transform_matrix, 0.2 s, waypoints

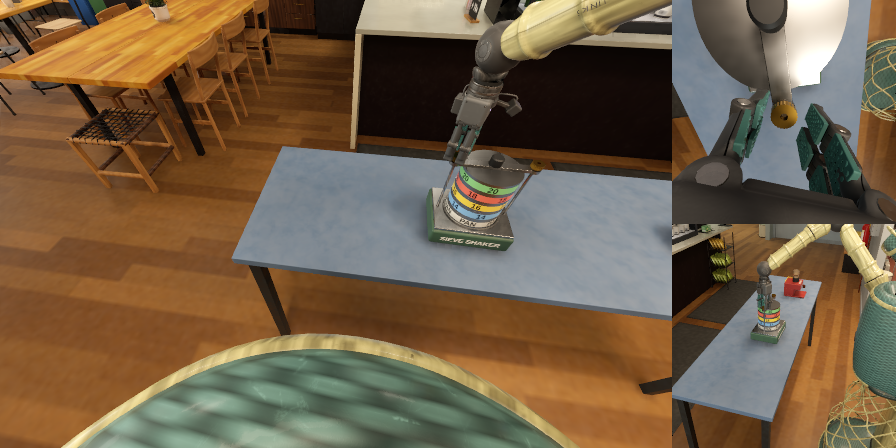R 771 -166 276, 0 0 -100, -93 37 0, 44. Base. Camera 126 16 701, 62 13 -77, 21 -98 0
matrix: -0.367 -0.930 0.001 0.771 -0.930 0.367 0.003 -0.166 -0.003 0.000 -1.000 0.276; gripper: 0.044
base: 0.000 0.000 0.000

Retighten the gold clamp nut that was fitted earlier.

matrix: -0.358 -0.934 0.003 0.752 -0.934 0.358 0.002 -0.170 -0.003 -0.003 -1.000 0.336; gripper: 0.055
